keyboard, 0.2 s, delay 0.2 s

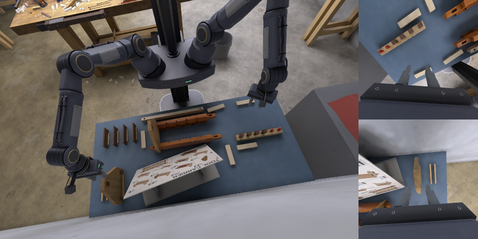R -424 713 71, 3 98 -20, -99 0 -15, 38. L 305 756 414, 0 100 0, -89 0 45, 38. Base. Camera 947, -9 90 42, 99 10 0

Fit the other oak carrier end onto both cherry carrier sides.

R> d1 f17 s3
